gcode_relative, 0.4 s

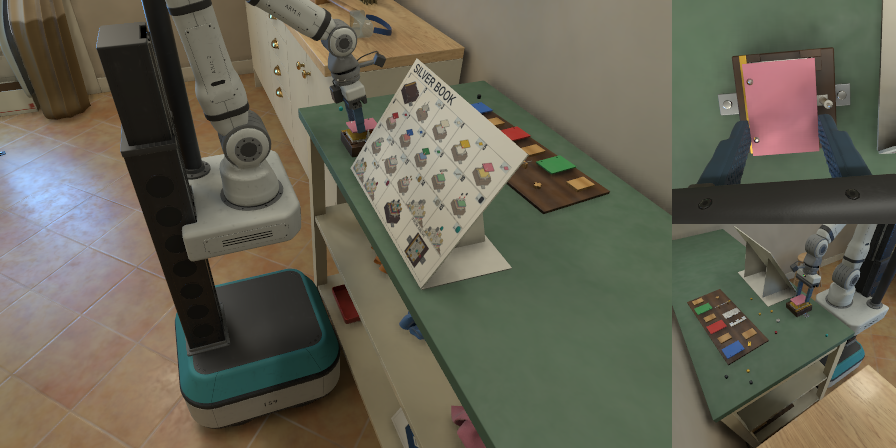R 352 2 922, 22 -1 -98, 0 -100 1, 55. Base. Camera -38 -1033 1506, 23 73 -64, 95 -31 -1

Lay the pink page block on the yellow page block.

G91 G1 X0.0 Y0.0 Z-3.3 A0.0 B0.0 C0.0 S46.1
